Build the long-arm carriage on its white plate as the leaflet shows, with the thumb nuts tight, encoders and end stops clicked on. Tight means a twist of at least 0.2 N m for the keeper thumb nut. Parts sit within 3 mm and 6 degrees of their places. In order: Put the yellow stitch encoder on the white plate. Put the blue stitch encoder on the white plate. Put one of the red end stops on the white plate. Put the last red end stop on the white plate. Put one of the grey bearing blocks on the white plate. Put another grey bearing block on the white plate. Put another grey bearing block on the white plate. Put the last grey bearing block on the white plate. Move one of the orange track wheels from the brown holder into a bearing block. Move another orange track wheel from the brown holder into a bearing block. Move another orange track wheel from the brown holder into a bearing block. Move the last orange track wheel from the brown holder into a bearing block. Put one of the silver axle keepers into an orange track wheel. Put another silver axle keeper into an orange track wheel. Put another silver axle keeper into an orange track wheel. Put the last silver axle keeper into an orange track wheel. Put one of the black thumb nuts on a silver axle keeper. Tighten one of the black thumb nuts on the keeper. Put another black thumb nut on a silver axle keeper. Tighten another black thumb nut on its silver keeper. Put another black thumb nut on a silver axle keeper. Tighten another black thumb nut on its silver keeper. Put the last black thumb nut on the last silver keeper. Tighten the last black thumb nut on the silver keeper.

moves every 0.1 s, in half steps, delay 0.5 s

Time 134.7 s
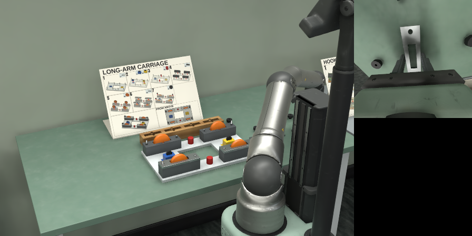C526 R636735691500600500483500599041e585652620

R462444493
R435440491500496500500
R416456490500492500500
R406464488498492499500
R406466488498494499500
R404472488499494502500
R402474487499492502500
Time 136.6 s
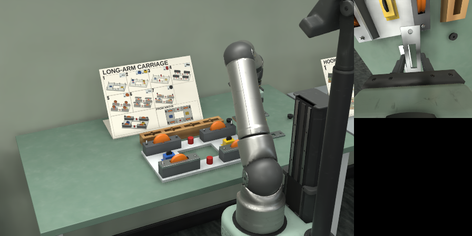C526 R568712682500600500467500594041e545619601

R465510497500498500500
hold
hold
hold
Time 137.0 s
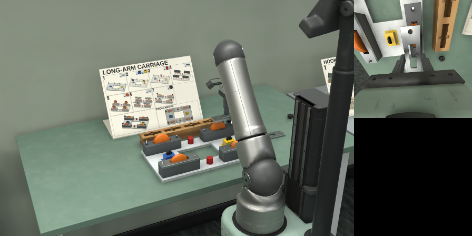C526 R545711679500600501462500592041e537616596

R500508500
R500516500
R500528500
R500534500
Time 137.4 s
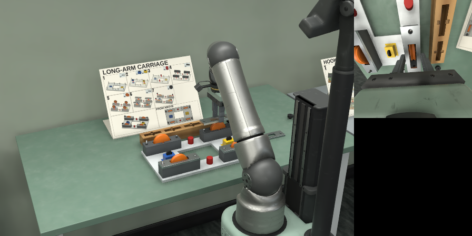C526 R537712678500600500460500591041e533617595

R500530500
R500522500
R502514501
R500508500
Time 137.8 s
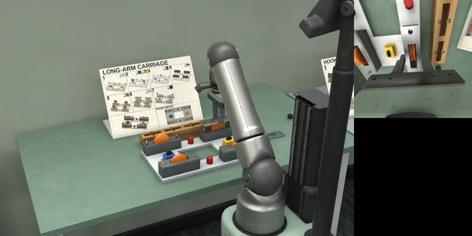C526 R537714678500600500460500591041e533617596

hold
hold
hold
R500502500500500500515
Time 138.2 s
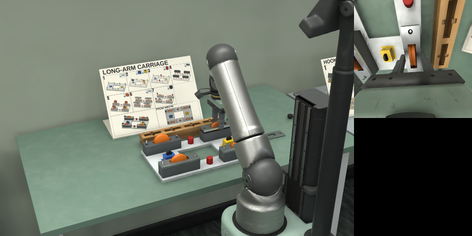C526 R537721678500600500460500591041e532620598

hold
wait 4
R500500500
hold
R506482500
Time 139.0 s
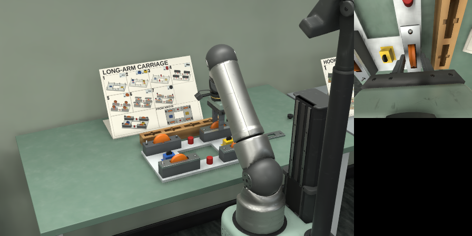C526 R537722678500600500460500591041e532620598

R515454500
R540448501
R574468503500502500500
R597490504500502500504
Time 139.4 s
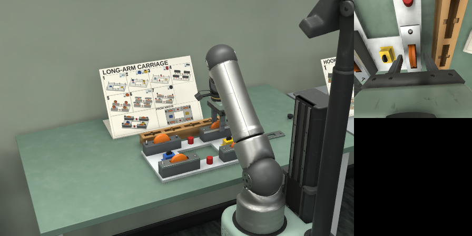C526 R537722678500600500460500591056e532620598

R604502503
R602512504500502500500
R600520503
R598526502500502500500e550516526
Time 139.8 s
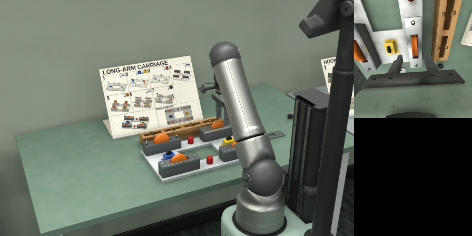C526 R543714678500600501460499592056e534617596

R595534503e551520529
R583542503500502500500
R559548502
R534538501
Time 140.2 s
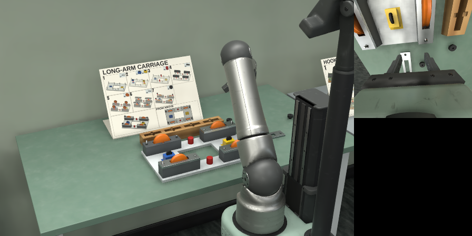C526 R566715679500600501461499592060e543617599

R514518501
hold
hold
R500522500
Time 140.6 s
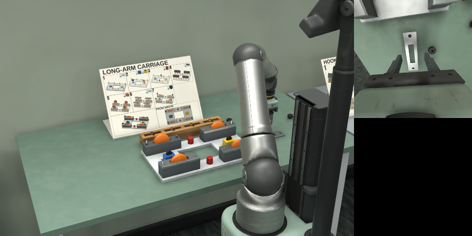C526 R586723679499600500462500593060e554622605

R500542500
R500538500
R500522500
R500514500
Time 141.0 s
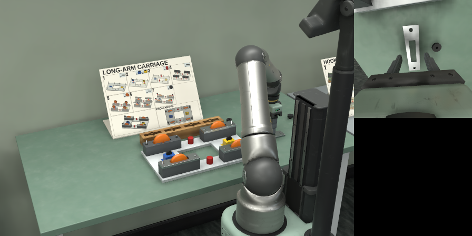C526 R589727680500600500462499593060e556624607

R500510500
hold
hold
R497500501500500500460
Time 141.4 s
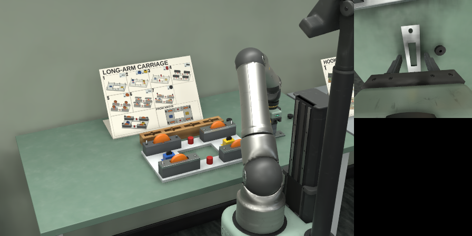C526 R589734680500600500463500593060e556627610

R500500500498500499460
R500500500498500499460
R500500500500500500490
R500500500500500500490
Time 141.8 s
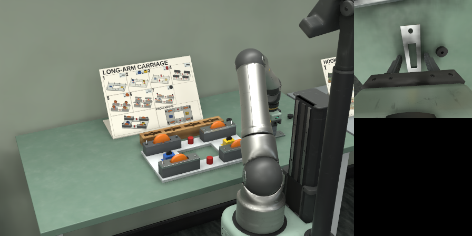C526 R589735680500600500463500593060e556628611

R500500500500500500490
hold
hold
hold
hold
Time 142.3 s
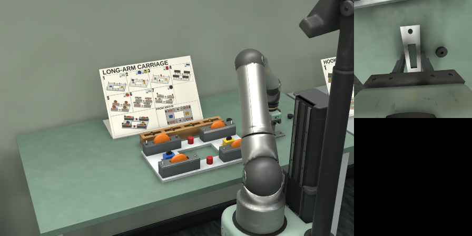C526 R589735680500600500463500593041e556628611

R488466497
R472432493
R449424486
R428438482
R411450480
R406460476500498500500
R404468477
R402474476
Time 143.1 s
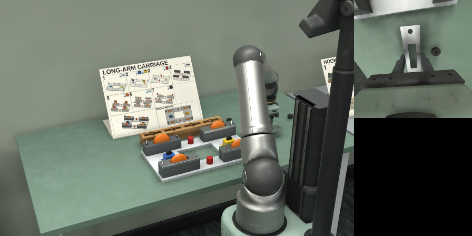C526 R584726679500600500463500593041e554624607

R402478476
R400480475e470482467
R399484477e473486470
R398488475500498500500
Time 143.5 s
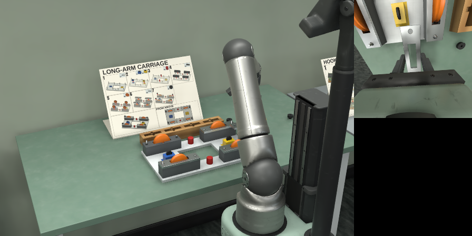C526 R565715674500600500462500592041e545615597

R398492475
R397492477
R399494477499498502500
R398496475
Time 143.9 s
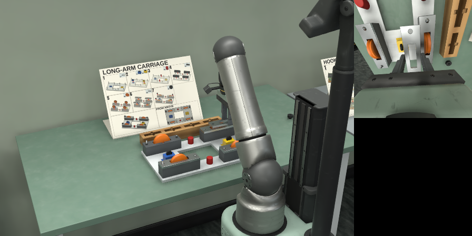C526 R542711668500600500462500592041e537611589

R398498475
R398502475
R398506475
R402510476500498500500
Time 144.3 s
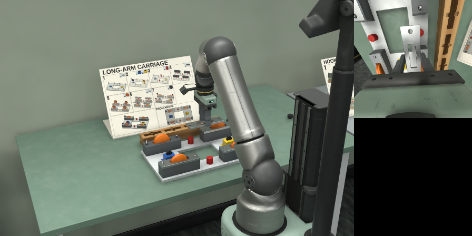C526 R519709663500600500461500592041e529609583

R416514479
R438518484
R466512493
R490504498
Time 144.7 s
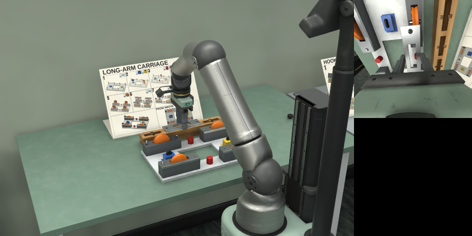C526 R497709657500600500460500592041e521610579

hold
hold
R500506500
R502516501e503504508
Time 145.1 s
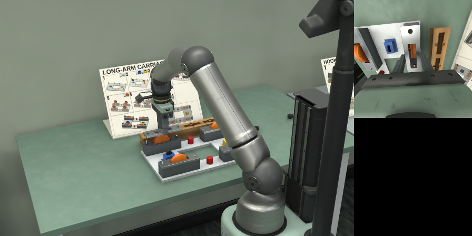C526 R480712652500600500459500591041e512614577

R502528501
R500534500
R498530499
R500522500
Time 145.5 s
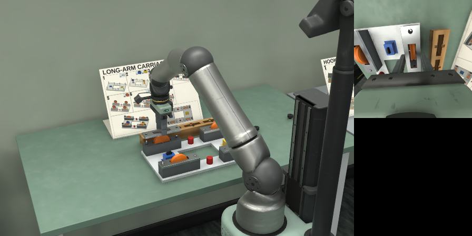C526 R479712653500600500459500591041e512615577

R500514500
R500508500
hold
hold
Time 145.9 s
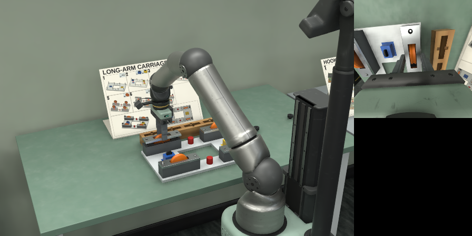C526 R479719653500600500459500591041e511616579

hold
R500500500500500500515
hold
hold
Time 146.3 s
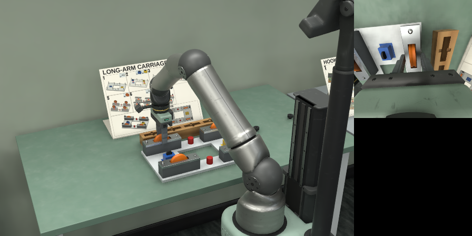C526 R479722653500600500460500591041e510618580

hold
R505484504500498500500
R512458509500494500500
R531448525500488500500
R556464548500478500500
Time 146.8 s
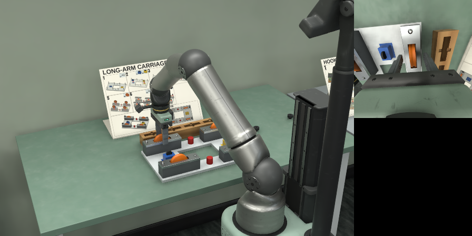C526 R479722653500600500459500591056e510618580

R572480563500472500486
R577488565500470500500
R576492564500470500500
R577498567500470500500
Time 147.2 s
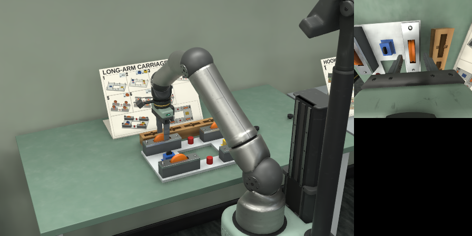C526 R481716654500600500456499590056e512616580

R577500567500470500500
R577500567500470500500
R577502565500470500500
R577506565500470500500
